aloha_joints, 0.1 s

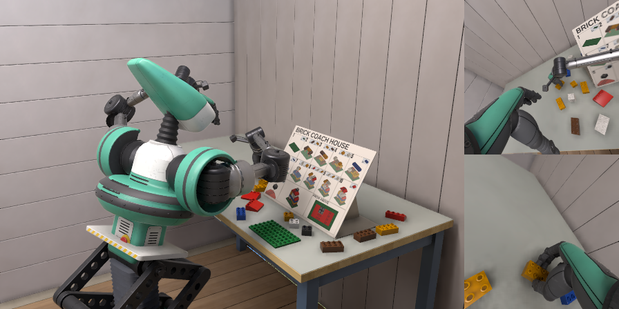R joints 105 4 -82 61 59 -64 39, 702 93 785, 1 0 -100, 93 37 1, 25, tips 15 26 124, 24 66 125, 7 66 125, -10 40 61, -21 39 56. L joints 142 57 -74 123 94 -101 67, 450 153 1035, -1 0 -100, -100 0 1, 96, tips 15 12 123, 21 -106 124, 4 -106 125, -13 -107 122, -28 -104 102. Torso joints 92. Base. Camera -703 -1049 1426, 70 65 -30, 68 -74 -1
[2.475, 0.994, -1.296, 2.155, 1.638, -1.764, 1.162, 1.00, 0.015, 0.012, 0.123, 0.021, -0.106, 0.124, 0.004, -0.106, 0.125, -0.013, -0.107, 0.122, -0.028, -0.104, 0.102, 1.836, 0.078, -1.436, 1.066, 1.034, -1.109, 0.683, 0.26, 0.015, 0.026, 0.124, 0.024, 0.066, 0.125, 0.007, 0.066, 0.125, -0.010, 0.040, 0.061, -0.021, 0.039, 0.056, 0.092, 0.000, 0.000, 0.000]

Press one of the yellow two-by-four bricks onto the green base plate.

[2.475, 0.995, -1.296, 2.156, 1.638, -1.764, 1.162, 1.00, 0.015, 0.012, 0.123, 0.021, -0.106, 0.124, 0.004, -0.106, 0.125, -0.013, -0.107, 0.122, -0.028, -0.104, 0.102, 1.867, 0.075, -1.415, 1.064, 1.055, -1.141, 0.670, 0.11, 0.019, 0.061, 0.110, 0.021, 0.047, 0.119, 0.005, 0.048, 0.117, -0.010, 0.040, 0.058, -0.020, 0.039, 0.054, 0.092, 0.000, 0.000, 0.000]
